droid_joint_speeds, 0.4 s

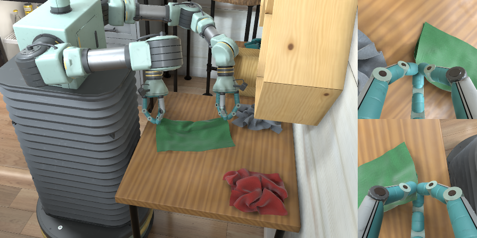R joints 100 -4 -115 118 -122 109 127, 337 -40 59, 14 -44 -89, -70 59 -40, 0, tips 0 -9 145, 5 4 143, -6 5 143. L joints 83 28 -92 86 -108 68 -65, 582 35 60, 14 -44 -89, -25 -88 40, 1, tips 0 9 144, 7 -3 144, -8 -4 145. Torso joints 261. Base. Camera 618 -999 846, -16 77 -62, 98 20 0

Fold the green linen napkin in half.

[-0.10, -0.33, -0.10, -0.31, 0.03, 0.09, -0.03, 1.00, 0.000, 0.000, 0.000, 0.000, 0.000, 0.000, 0.000, 0.000, 0.000, -0.19, 0.24, 0.08, 0.12, 0.07, -0.21, -0.12, 1.00, 0.000, 0.000, 0.000, 0.000, 0.000, 0.000, 0.000, 0.000, 0.000, 0.000, 0.000, 0.000, 0.000]
